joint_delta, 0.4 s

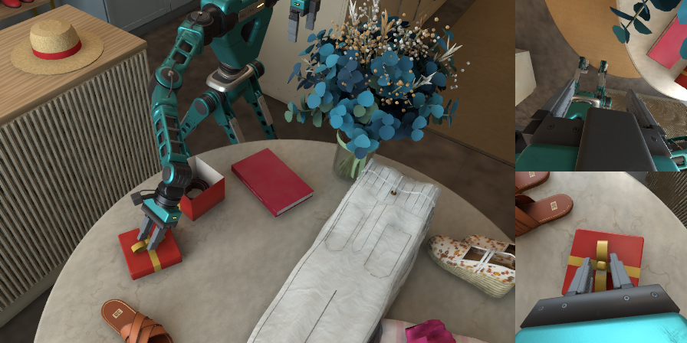R joints 84 70 -112 36 -104 59 76, 365 -810 831, -8 -57 -82, -99 14 0, 34. L joints 123 4 -83 84 -58 101 -94, 342 -60 1128, 0 0 -100, 0 -100 0, 94. Torso joints 135. Camera 964 -1194 1800, -39 58 -72, 81 59 4

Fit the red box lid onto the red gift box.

R499501500503499500503466
